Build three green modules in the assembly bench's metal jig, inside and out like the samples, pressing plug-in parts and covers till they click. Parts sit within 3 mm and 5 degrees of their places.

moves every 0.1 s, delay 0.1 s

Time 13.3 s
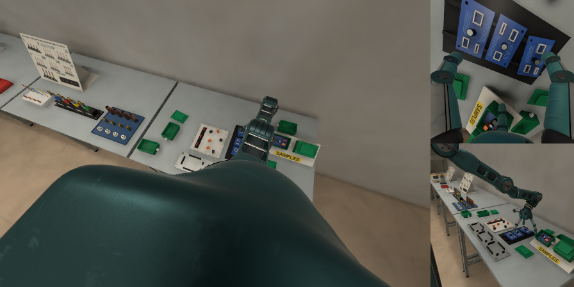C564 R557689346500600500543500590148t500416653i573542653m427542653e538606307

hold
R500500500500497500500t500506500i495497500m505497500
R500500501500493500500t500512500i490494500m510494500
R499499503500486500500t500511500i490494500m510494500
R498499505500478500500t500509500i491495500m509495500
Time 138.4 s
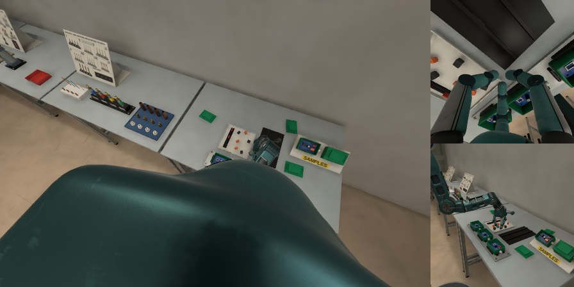C564 R561695328500600502483502401016t500484653i514508653m486508652e517642256

R466504552501474501500
R466504552502474501500
R466504552502474502500
R466503551502475502500
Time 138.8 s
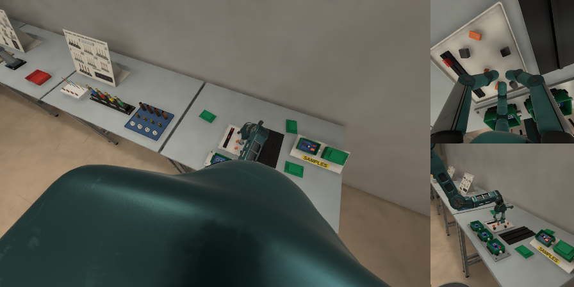C564 R546697349498600502521503402016t500484653i514508653m486508652e520639269

R467503549501476501500
R470503546501477501500
R478502535501483501500
R487500521501489501500
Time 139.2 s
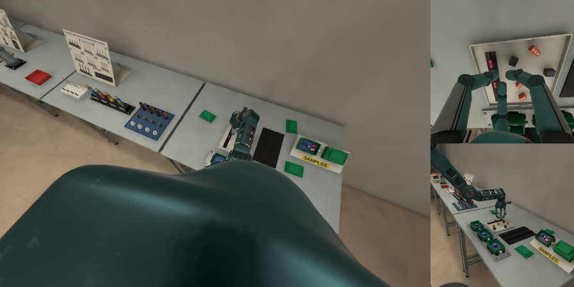C564 R533698369496600502552503415016t500484653i514508653m486508652e523629289

R494500509
hold
hold
hold
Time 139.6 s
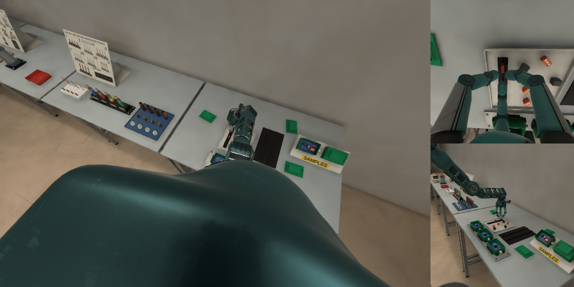C564 R530698372496600502558504418016t500484653i514508653m486508652e524623296

hold
hold
R501501501
hold
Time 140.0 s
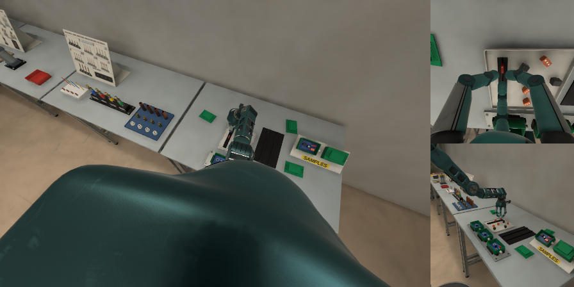C564 R530699372495600502557504418016t500484653i514508653m486508652e524624296

hold
hold
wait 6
R500499500
hold
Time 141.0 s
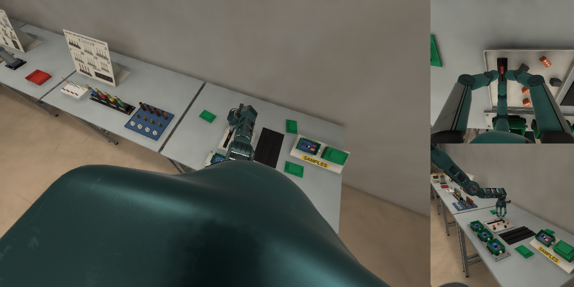C564 R530699373495600502557504418016t500484653i514508653m486508652e524623297

hold
hold
R499504499500499500500
R499509499
R499514500500499500500
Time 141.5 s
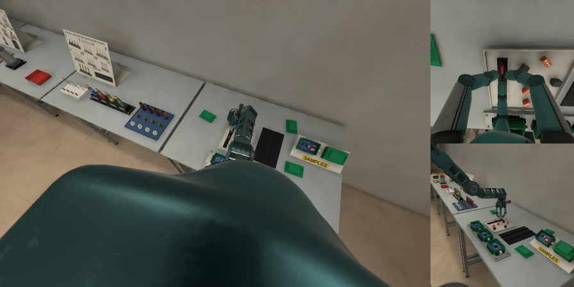C564 R530700372495600502558504419016t500484653i514508653m486508652e524623297

R499515501500499500500
R499512501
R500507500
hold
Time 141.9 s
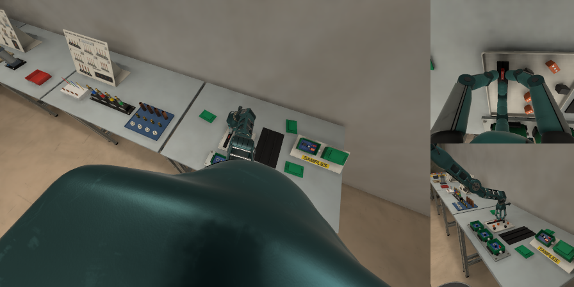C564 R530705372495600502559504419016t500484653i514508653m486508652e525620300

R500501499
hold
hold
Rt500503500i497498500m502499500
Rt500505500i495497500m504498500
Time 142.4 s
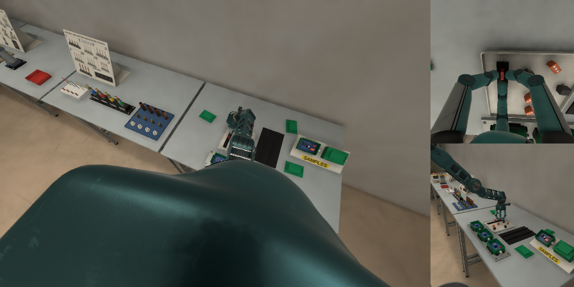C564 R530705372495600502559504419016t500484653i514508653m486508652e525620300

Rt500505500
Rt500505500i495497500m505497500
Rt500501500i499499500m505497500
Rm505497500
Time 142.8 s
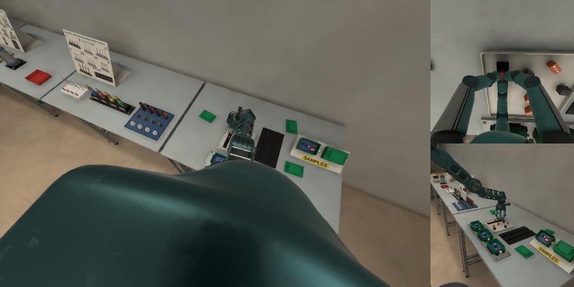C564 R530705372495600502559504419006t500488653i510506654m490506653e525620300

Rt500504498i495497497m503498498
Rt500508497i490494495m506497496
Rt500506497i493495496m502499497
hold
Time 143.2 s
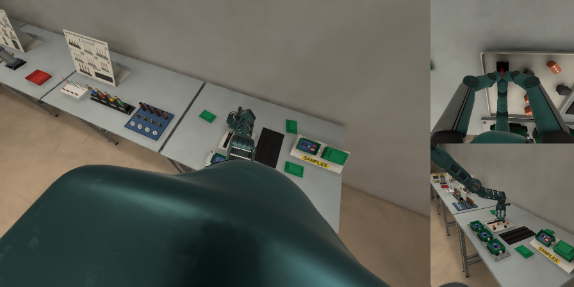C564 R530706372495600502559504419003t500489653i509505653m493504652e525620300

hold
hold
Ri494496497
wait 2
R500498500i494495496
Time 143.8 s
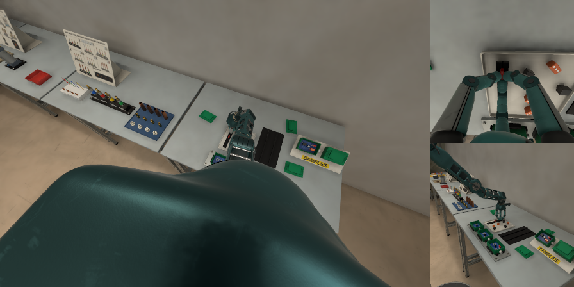C564 R530706372495600502559504419004t500489652i509505653m492504651e525620300

R500496500i494495496
R500491500i494495496
R500487500i494495497
R500487500i494495497
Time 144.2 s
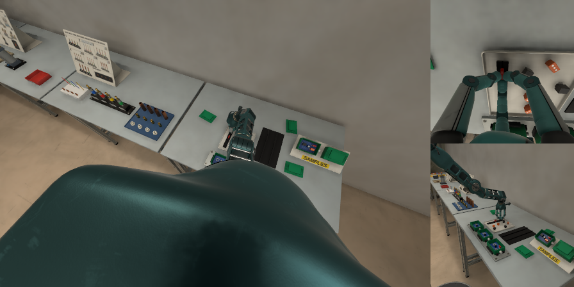C564 R530704372495600502559504419003t500489652i509505653m492504651e525621299

R500490500i494495496
Ri494494496m502499499
Ri494494496
R500500500i494495497
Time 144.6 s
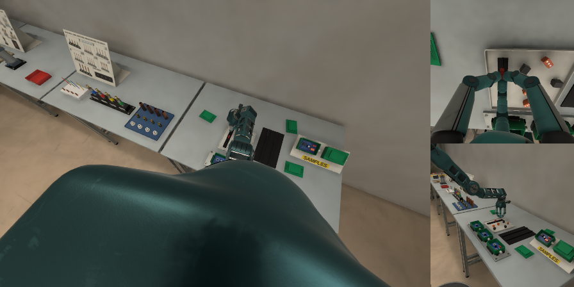C564 R530700372495600502559504419003t500489652i509505653m492504651e524623297

Ri494494497
Ri494494497
R500499500500499500500i494494496m501499500
R500497499500498500500i494494496
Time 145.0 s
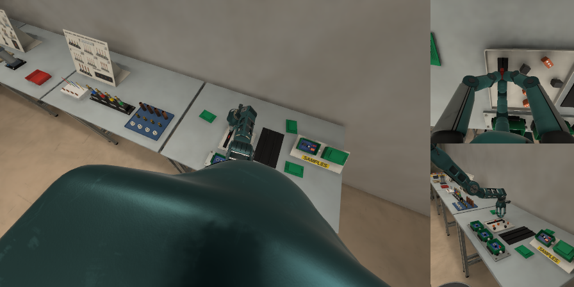C564 R530700372495600502559504419004t500489652i509505653m492504651e524623297

R500495498501495500500i494494496
R499495495501487500500i495494496
R498495492501479500500i495494496
R497496489501473500500i494494496m501499499
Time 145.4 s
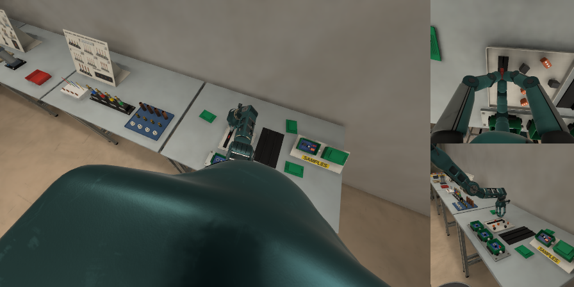C564 R530698371495600502566505425004t500489652i509505653m492505652e524623296

R497497487501469500500i494494496
R497497487501468500500i494494496m501499499
R496497487501468499500t500506498i493494496m502498499
R496497487503468498500t501507497i493493495m503498499
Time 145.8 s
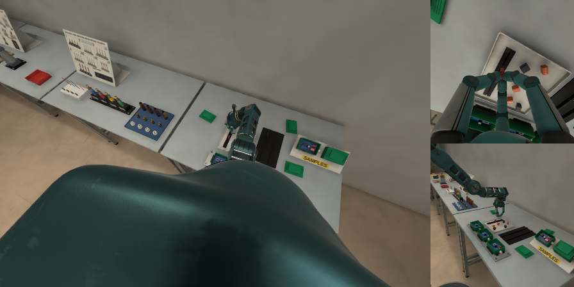C564 R528696366495600502591506459004t500489652i509505653m492505652e526621298

R496496486505468497500t500506497i493493495m502498499
R497496486507470495500i493493495m502498499
R497495486510471493500i493493495m502498498
R496494487514473490500i493493495m502498498
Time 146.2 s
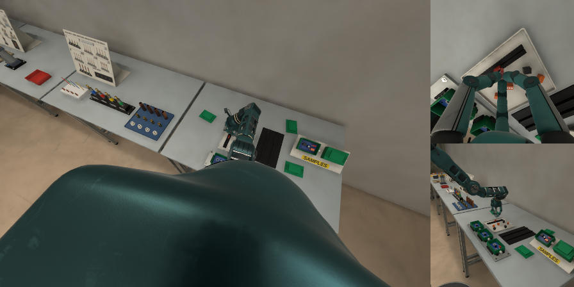C564 R527695361498600508600502504003t500489652i509505653m492504652e525623296

R496494487516474488500i493493495m502498499
R496494487517475487500i493493495m502498499
R497494487516476486500i493493495m502498499
R497495487514476485500i493492495m502498499
